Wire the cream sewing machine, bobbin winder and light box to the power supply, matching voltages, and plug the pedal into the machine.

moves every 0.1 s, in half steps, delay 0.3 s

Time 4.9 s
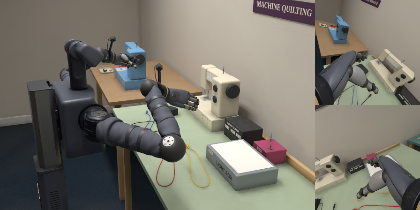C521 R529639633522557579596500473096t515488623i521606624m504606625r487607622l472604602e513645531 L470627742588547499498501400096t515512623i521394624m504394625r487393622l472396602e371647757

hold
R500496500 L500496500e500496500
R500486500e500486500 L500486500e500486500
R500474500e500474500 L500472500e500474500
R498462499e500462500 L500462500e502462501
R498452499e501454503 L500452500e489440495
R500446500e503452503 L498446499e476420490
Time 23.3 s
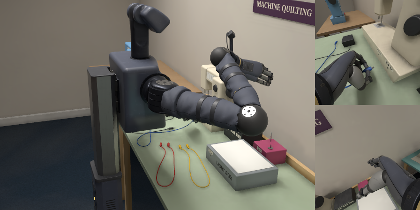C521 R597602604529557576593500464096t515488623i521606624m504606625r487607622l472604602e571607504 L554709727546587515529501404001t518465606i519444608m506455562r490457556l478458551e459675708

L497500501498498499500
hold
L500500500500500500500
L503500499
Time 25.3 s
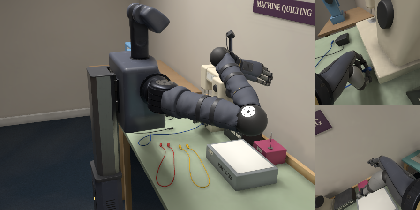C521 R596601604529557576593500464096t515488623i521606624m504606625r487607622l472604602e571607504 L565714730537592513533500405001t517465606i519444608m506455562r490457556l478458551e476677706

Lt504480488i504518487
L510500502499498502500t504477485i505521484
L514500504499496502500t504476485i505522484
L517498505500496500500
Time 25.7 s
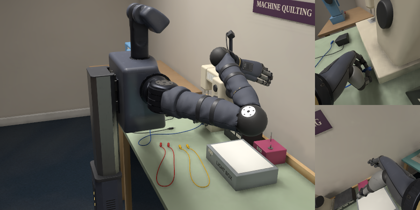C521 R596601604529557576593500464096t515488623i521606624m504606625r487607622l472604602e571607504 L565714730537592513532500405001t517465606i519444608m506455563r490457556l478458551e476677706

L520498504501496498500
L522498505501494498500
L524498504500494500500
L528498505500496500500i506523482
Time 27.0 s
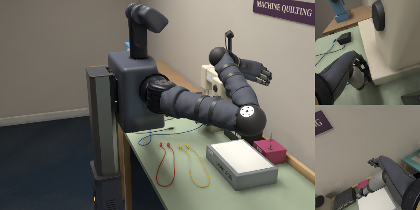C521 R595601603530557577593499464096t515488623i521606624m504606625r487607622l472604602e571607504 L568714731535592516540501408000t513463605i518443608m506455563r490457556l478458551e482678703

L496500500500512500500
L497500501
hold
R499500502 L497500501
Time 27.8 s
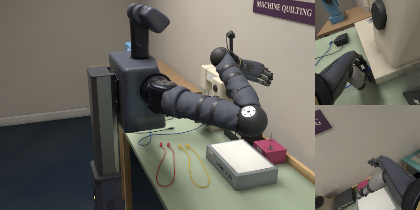C521 R597602603530557576593500464096t515488623i521606624m504606625r487607622l472604602e571607504 L568714731537592512532500405000t516464606i519444608m506455563r490457556l478458551e478677705

R500500500 L514498504t502488493i503513492
Lt502490495i502511494
L506500502t501496498i501504498m500500501l500501501
L499500502t501500500i500499500r500501501
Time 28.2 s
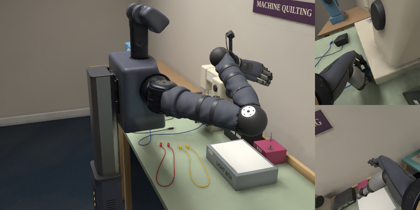C521 R596601603529557577593500464096t515488623i521606624m504606625r487607622l472604602e571607504 L568714731536593512533500406000t515464606i518444608m506454562r490457555l478458550e479677705

L499502502t501502500i500498500
Lt501503500i500497500
Lt501505501i500496500
L500498500t501508500i499491499m500501505r500501504l501502502
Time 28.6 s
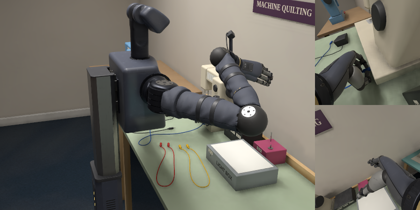C521 R596602604529557576593500464096t515488623i521606624m504606625r487607622l472604602e571607504 L568713731537592512532500405002t515465606i518443608m506455562r490457555l478458551e478677705

L496486498t501506501i499494500m500501506l502503504
L494474498t501501500m500500506r500502507l501501504
L492466499501502498500m500500506l500500503e494492515
L488462502t501498500m500501505r500500504l500500502e488488519
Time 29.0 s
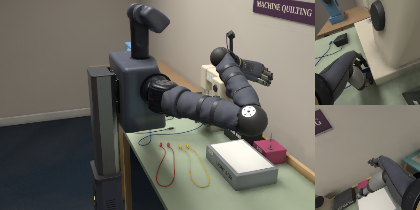C521 R597602604529557576593500464096t515488623i521606624m504606625r487607622l472604602e571607504 L568713731536592512532500405013t516473606i518435608m506456566r490458559l478460553e478677705

L475458513502506494500m500501504r500500502l500500502
L460458528505508489500i500500499m500501503r500500502
L435464544504500486500r500500502l501500502
L415474557503490488500m500500501
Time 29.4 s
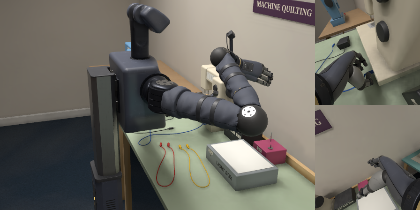C521 R597602604529557576593500464096t515488623i521606624m504606625r487607622l472604602e571607504 L566706731538592512531500405012t517472606i517434608m506456572r490459564l478461556e477676708

L405484564504482491500r500500501l500500502e409468520
L405492566503476493500e418468515
L406496567502472494500l500500501
L405502566502470496500
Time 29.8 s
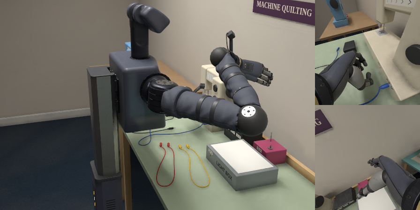C521 R596602604529557577593500464096t515488623i521606624m504606625r487607622l472604602e571607504 L551699742545588516533500406011t517471607i517434607m506457574r490459566l479461558e460671713

L405506566503466499500
L405510564503462499500e460488487
L406514562502458501500e471492487
L407518565500456500500e481500488
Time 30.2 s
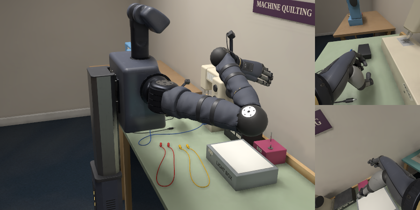C521 R597602604529557576593500464096t515488623i521606624m504606625r487607622l472604602e571608504 L530698757545585527552499415011t517471607i517434607m506457574r490460566l478461559e443665714

L410522564499452502500e497510488
L413526561499446502500e512516492
L426530551497444503500e529520497
L441532542495444502500e542520503
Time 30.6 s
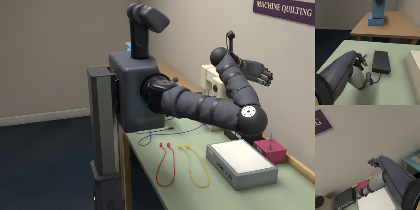C521 R597602604529557576593500464096t515488623i521606624m504606625r487607622l472604602e571608504 L506702774532585541579500439011t517471607i517434607m506457574r490460566l478461559e436664711

L460530528495450502500
L475530518495456502500
L485522509497468503500
L493514506497480503500
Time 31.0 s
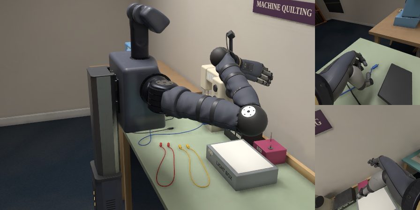C521 R597602604529557576593500464096t515488623i521606624m504606625r487607622l472604602e571607504 L493708783515587547596499472011t517471607i517434607m506457574r490460566l478461559e441667711

L497506503497490501500
L498502499500496500500
hold
hold
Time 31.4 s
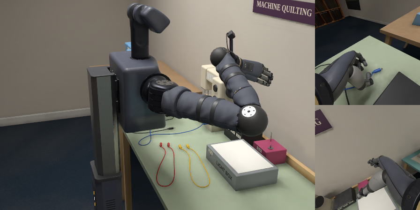C521 R597602604529557576593500464096t515488623i521606624m504606625r487607622l472604602e571607504 L490712785503588547600500492011t517471607i517434607m506457574r490460566l478461559e450670711

L501504513
L502512527
L503518534
L505522535
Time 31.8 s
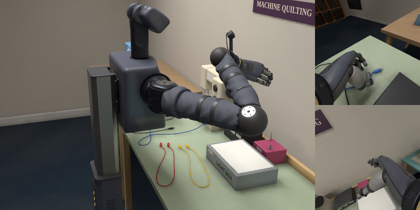C521 R597602604529557576593500464096t515488623i521606624m504606625r487607622l472604602e571607504 L490713785503588547600500493011t517471607i517434607m506457574r490460566l478461559e451670711

L502524525
L502524512
L499520502
L500518500
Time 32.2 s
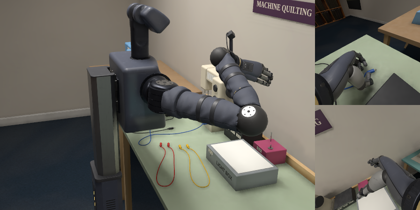C521 R597602604529557576593500464096t515488623i521606624m504606625r487607622l472604602e571607504 L490717792503588547600500493011t517471607i517434607m506457574r490460566l478461559e455670714

L500516500
L500512500
L500506500
hold
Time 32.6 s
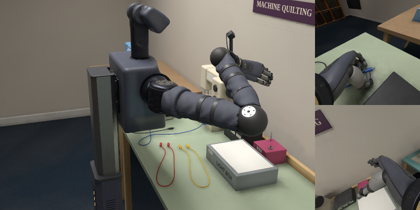C521 R597602604529557576593500464096t515488623i521606624m504606625r487607622l472604602e571607504 L490721793503588547600500493011t517471607i517434607m506457574r490460566l478461559e458670714

hold
Lt500497500i501504500
Lt500496500
Li500504500
Li500504500
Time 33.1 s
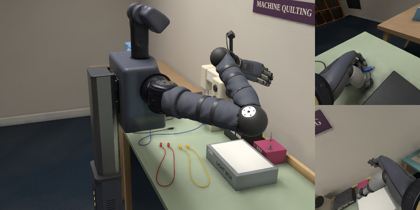C521 R597602603529557576593500464096t515488623i521606624m504606625r487607622l472604602e571607504 L491722793503588547600500493011t518471606i517434607m506457574r490460566l478461559e458671713

Lt499498500i500504500
Li500504500
Lt499498500i500504500
Li500500501
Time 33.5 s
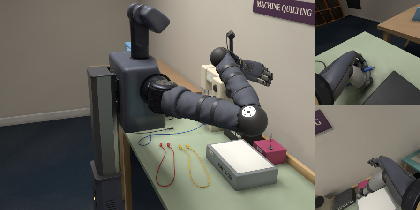C521 R597602603529557576593500464096t515488623i521606624m504606625r487607622l472604602e571607504 L491722793503588547600500493005t518467606i518439607m506457574r490460566l478461559e458671713

Lt500495497i501505497m500500499r500500499l501500499
Lt501488493i502511493m500500497r500500497l501500497
Lt502483490i503516489
Lt501488494i502512494m500500497r500500497
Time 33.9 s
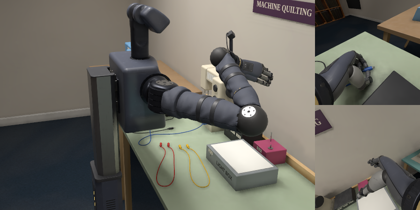C521 R597602603529557576593500464096t515488623i521606624m504606625r487607622l472604602e571607504 L491722793503588547600500493002t518466606i518442608m506457574r490460566l478461559e458671713

Lt501490495i502511495m500500497r500500497l501500498
Lt500494498i500508497m500500497l501499498
Lt501493497m500500497r500500497l500500498
Li502508496m500500497r500500497l500500498
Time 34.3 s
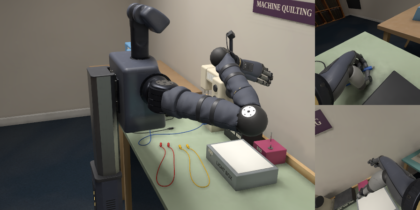C521 R597602604529557576593500464096t515488623i521606624m504606625r487607622l472604602e571607504 L490722793503588547600500493000t518464605i520443607m506457571r490460563l479461557e458671713

Lt501490495i502510495m500500497l500500498
Lt501488494i502511494m500500497r500499497l500499498
Lt501486492i502513492m500500497l500499498
Lt502485491i503515491m500499498
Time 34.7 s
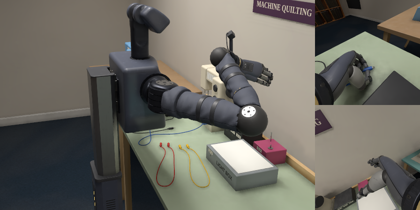C521 R597602604529557576593500464096t515488623i521606624m504606625r487607622l472604602e571607504 L490722793503588547600500493000t518464606i519443607m506457567r490460560l479460554e458671713

Lt502483490i503516490r500499499l500499499
Lt502485492i502514491m500499499
Ri499500500m500493500r500499500 Lt502486492m500499499r499499499
Ri497500500m500467494r500480501l501492504 Lr499499499
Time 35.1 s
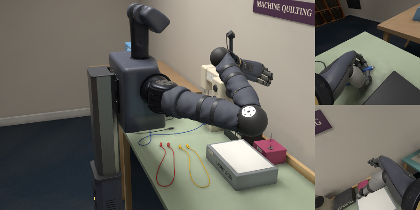C521 R597602604529557576593500464096t515488623i521606624m504606625r487607622l472604602e571607504 L490722793503588547600500493000t518464605i519443607m507456564r490459557l479459552e458671713

Ri495500500m501444473r501448487l503463506
Ri495500500m502449457r502437457l507439486
Rm501472460r502457447l506446460
Rr502485460l505472455
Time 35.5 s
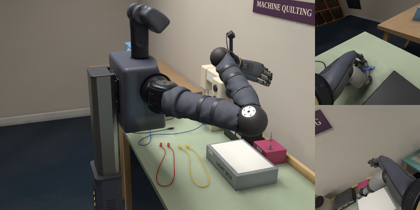C521 R597602604529557576593500464096t515488623i520606624m504595625r487602622l472603603e571607504 L491722793503588547600500493000t518464606i520443607m506455563r490458556l478459551e458671713

Rm501498493r501499486l501496473
Rm501499495r500500498l500500491
Rr500500498
Rr500501497l500500498 Lt502490495i501510494r500499499l500499499
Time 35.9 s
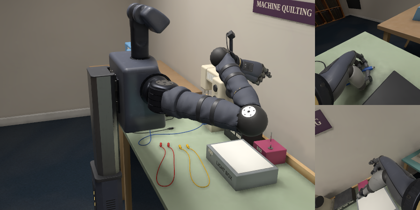C521 R597602603529557576593500464072t515488623i515605624m506544580r490540572l479538572e571607504 L490722793503588547600500493000t518464606i520443607m506455563r490458556l478459551e458671713

Rr500500498 Lt501493497i500507496
Rr500500499l501500498
Rr500500499l500500498
hold
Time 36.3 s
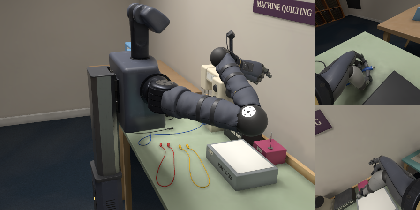C521 R597602604529557576593500464072t515488623i515605624m507544575r490540568l479538563e571607504 L490722793503588547600500493001t518464606i520443607m506455563r490458556l478458551e458671713

Lt501491495i501509495l500501501
Lt502489494i502510494
Lt502487493i503512493
R498500504501500503500 Lt502486492i503514492l501500500
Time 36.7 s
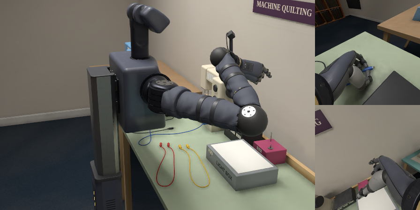C521 R597602604529557576593500464072t515488623i515605624m507543575r490540566l479539560e571607504 L490722793503588547600500493001t518465606i519443607m506455563r490457555l478458550e458671713

R496504509506498507500 Lt502484491i503515491
R492510518509494515500 Lt502485492i503514492
R488516528514492523500e503502503 Lt502484491i503515491
R482518538520492530500e506500511 Lt502485492i503514491
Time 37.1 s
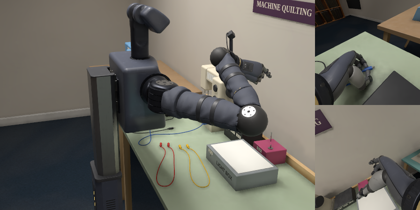C521 R596602604529557577593501464072t515488623i515605624m507543575r490540566l478539560e571607504 L490722793503588547600500493000t519464606i519443607m506455563r490457555l478458551e458671713

R474520545523492538500e511504515 Lt501488493i502512492
R468520549528492547500e510506517 Lt501489494i502511493
R464518554532492557500e510510513 Lt501491496i501509495
R458514558535494567500e512508518 Lt501492496
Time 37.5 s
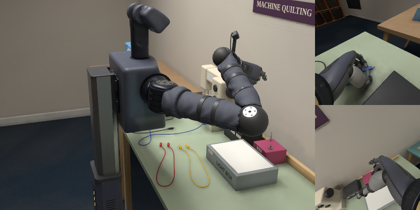C521 R593604610516552584593519470072t515488623i515605624m507543575r490540566l478539560e572608505 L490722793503588547600500493000t519464606i519443607m506455563r490457555l478458551e458670713

R453508560535496576500e513510521 Lt502490495i499510494e498496506
R450500561537498587500e513512525 Lt502488494i501512493
R450492561536502598500e513512525 Lt501489495i501510494
R453484558533506605500e514516528 Lt501493497i499508496
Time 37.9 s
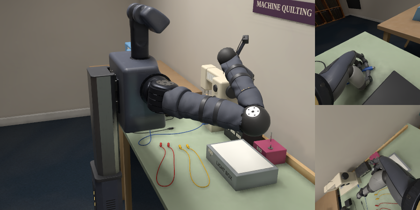C521 R584608622494533594577561484072t515488623i515605624m507543575r490540566l478539560e575610509 L491722793503588547600500493001t519465606i520443607m506455563r490457555l478458551e458671713

R461472555531508615500e513518530 Lt501492496i499509495
R471464553527510625500e513518531 Lt502490495i501510494
R484458552522512633500e513522530 Lt501492496i501508495
R502456551517512640500e514522534 Lt501490495i501509494
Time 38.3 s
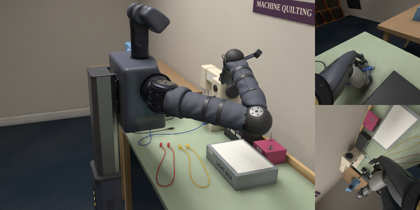C521 R574605636485497599517598506072t515488623i515605624m507543575r490540566l478539560e578613515 L490722793503588547600500493001t519465606i520443607m506455563r490457555l478458551e458670714

R520458550512512644500e512524533 Lt501493497i501507496
R537462546509512647500e509528534 Lt501491496i502508496
R553468544509512647500e508526536 Lt501492496i502507496
R569480542511514642500e507532535 Lt501493497
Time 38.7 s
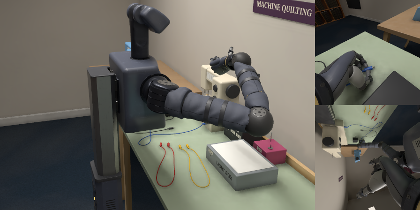C521 R572594648516477596421556526072t515488623i515605624m507543575r490540566l478539560e582618524 L490722793503588547600500493001t519465606i519443607m506455563r490457555l478458551e458670714

R580494541513516634500e505536535 Lt501491496i501509495
R589514536512520625500 Lt500492497i500508496
R595536532509524617500 Lt500493497i500507496
R593560527504528608500 Lt501491496i501509495
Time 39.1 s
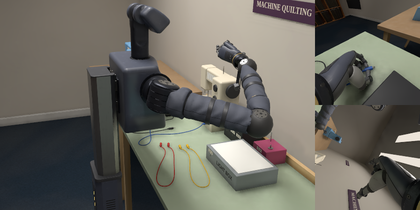C521 R583589657537498593412467535072t515488623i515605624m507543575r490540566l478539560e584622529 L491722793503588547600500493001t519465606i520443607m506455563r490457555l478458551e458670714

R582586522497528603500e494542530 Lt501489494i502510494
R566608519491528598500e491546531 Lt501491495i501508495
R548622516487526592500e490542528 Lt501492496i501507496
R528626512483522586500e491538527 Lt501493497
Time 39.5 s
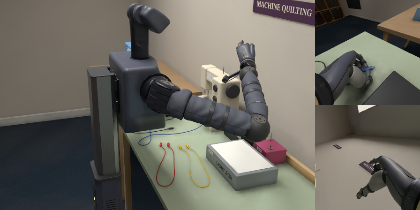C521 R605600664540533585488409541072t515488623i515605624m507543575r490540566l478539560e584632538 L490722793503588547600500493001t519465606i519443607m506455563r490457555l478458551e458670714

R508626506479520580500e490534524 Lt501491496i502509496
R493622501476516572500e491530522 Lt501489494i502510494
R479614498475514563500e490526519 Lt502487493i503512493
R469602496476510557500e490524518 Lt501489495i502510494
